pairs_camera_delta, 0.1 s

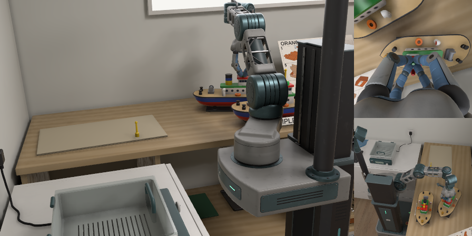R 290 -200 1731, 4 94 32, -58 -24 78, 8, tips 0 -13 157, 14 0 157, 0 14 157, -13 0 157. Base. Camera 557, -4 -94 -32

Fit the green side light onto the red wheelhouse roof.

position x=+0 y=-3 z=-1 rotation rx=-0.1 ry=-0.1 rz=+0.0 grip=-8 thumb thumb_x=+0 thumb_y=+6 thumb_z=-3 index index_x=-11 index_y=+1 index_z=-6 middle middle_x=+0 middle_y=-11 middle_z=-6 ring ring_x=+11 ring_y=+1 ring_z=-6 | base forward=+0 left=+0 turn_left=+0.0
